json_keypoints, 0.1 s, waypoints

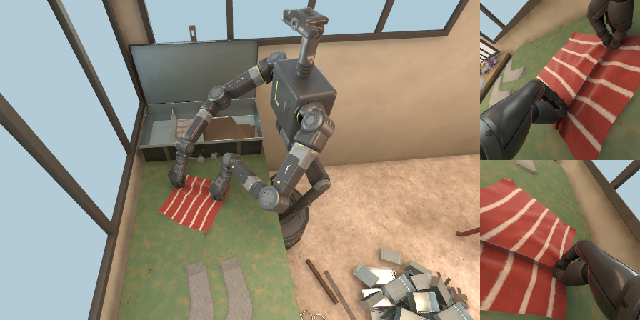R 582 40 816, 0 0 -100, 65 76 0, 0, tips 16 39 125, 22 50 126, 7 50 126, -13 47 122, -27 49 110. L 415 145 816, 0 -1 -100, -81 -59 1, 0, tips 16 -41 125, 22 -54 127, 4 -50 125, -13 -47 122, -27 -49 110. Base. Camera 470 848 1933, -15 -62 -77, -97 24 0
{"right": {"points": [581.8, 40.7, 935.7, 575.5, 32.6, 815.8, 588.5, 47.8, 815.7], "thumb": [16.0, 39.0, 125.2], "index": [21.7, 50.0, 125.6], "middle": [6.8, 50.3, 125.8], "ring": [-12.7, 47.3, 121.9], "little": [-27.1, 49.2, 109.7]}, "left": {"points": [415.3, 146.6, 936.1, 407.0, 139.5, 816.2, 423.2, 151.3, 816.1], "thumb": [16.1, -41.0, 125.5], "index": [22.4, -54.1, 126.7], "middle": [4.2, -50.4, 125.4], "ring": [-12.8, -47.2, 121.7], "little": [-27.2, -49.4, 109.5]}, "base": [0.0, 0.0, 0.000]}

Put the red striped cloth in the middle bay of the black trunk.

{"right": {"points": [582.0, 40.3, 936.5, 575.8, 32.0, 816.5, 589.0, 47.0, 816.4], "thumb": [21.0, 80.7, 101.6], "index": [18.1, 27.5, 114.3], "middle": [5.1, 38.5, 119.3], "ring": [-12.6, 47.5, 121.9], "little": [-27.5, 49.6, 109.6]}, "left": {"points": [415.1, 146.6, 935.3, 406.3, 140.4, 815.3, 422.5, 152.1, 815.2], "thumb": [20.2, -83.2, 101.7], "index": [18.4, -28.5, 114.3], "middle": [5.0, -38.9, 118.7], "ring": [-12.8, -47.9, 121.7], "little": [-27.3, -49.3, 109.5]}, "base": [-0.5, 0.2, 0.000]}
